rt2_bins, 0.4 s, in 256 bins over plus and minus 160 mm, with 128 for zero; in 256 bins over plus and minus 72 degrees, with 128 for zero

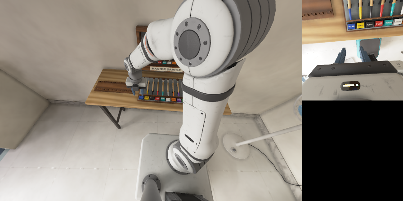R 386 268 139, 0 0 -100, -1 -100 0, 43. Base. Camera -7 155 655, 55 4 -83, 8 -100 0

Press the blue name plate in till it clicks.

0 124 128 134 128 128 128 71 128 128 128
